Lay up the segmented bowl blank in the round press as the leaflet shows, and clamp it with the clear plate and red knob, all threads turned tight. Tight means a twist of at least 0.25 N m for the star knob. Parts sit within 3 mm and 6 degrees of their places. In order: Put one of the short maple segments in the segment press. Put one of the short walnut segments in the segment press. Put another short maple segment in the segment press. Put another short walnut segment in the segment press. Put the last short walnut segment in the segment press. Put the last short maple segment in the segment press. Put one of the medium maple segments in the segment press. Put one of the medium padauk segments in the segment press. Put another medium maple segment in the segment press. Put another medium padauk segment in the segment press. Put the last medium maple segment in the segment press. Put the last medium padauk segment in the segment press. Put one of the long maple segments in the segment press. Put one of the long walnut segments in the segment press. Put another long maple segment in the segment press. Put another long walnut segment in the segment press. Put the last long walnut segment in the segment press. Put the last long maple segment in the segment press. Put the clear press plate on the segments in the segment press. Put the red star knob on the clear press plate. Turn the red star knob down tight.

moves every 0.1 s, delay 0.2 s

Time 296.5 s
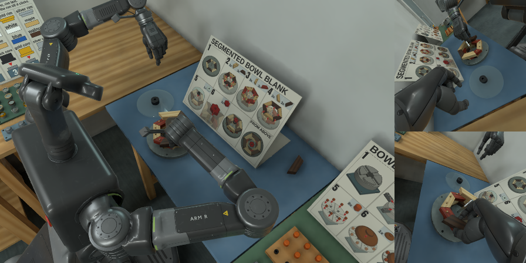C552 R477716405490600500489499599010t516530624i515566625m506545563r490543556l478542551e534670319 L458693489499600501442499581021t515479624i515427625m506456574r490460566l479461559e378658479

Rt500498500i500502500
Rt500496500i500503500
Rm500500501
Rt500496500m500499505r500500503l500500503
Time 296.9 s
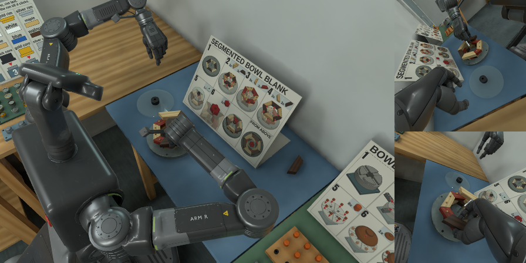C552 R477716405490600500490499600014t515527624i515569625m506545563r490543556l478542551e534670319 L458693489499600501442499581021t515479624i515427625m506456574r490460566l479461559e378659479

Rm500498507r500498506l501498505
Rm500499507r501496505l500499503
Rm500500506r500498505l501498504
Rm500501504r500499504l501499504
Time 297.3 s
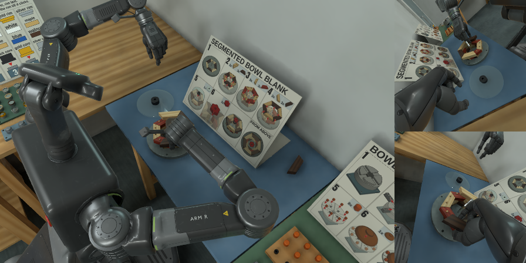C552 R477716405490600500490499600019t515523624i515571625m506543567r490542559l478541554e534670319 L458693489499600501442499581021t515479624i515427625m507456574r490460566l479461559e378658479

Rm500500502r500501503l501499503
Rm500500502r500500502l500500502
Rt500499500i500501500
R499497500
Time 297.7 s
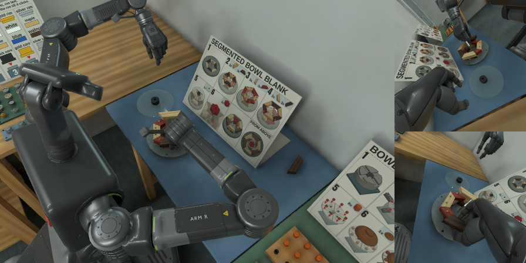C552 R477716405490600500490499600019t515523624i515571625m506543573r490540565l479539558e534670319 L458693489499600501442499581021t515479624i515427625m506456574r490460566l479461559e378659479

R499496500
R500493500
R500489499
R500482498
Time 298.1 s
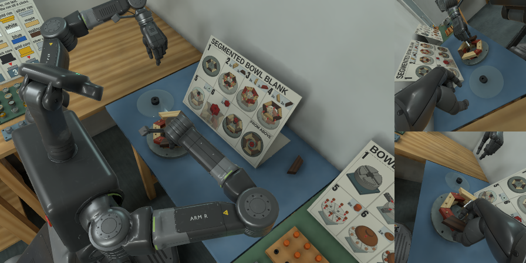C552 R477715405490600500490499600021t515522624i515572625m506543574r490540566l479539559e534669319 L458693489499600501442499581021t515479624i515427625m507456574r490460566l479461559e378659479

R500476495
R503470488500499499500
R507468479500498499500
R518475475500495496500
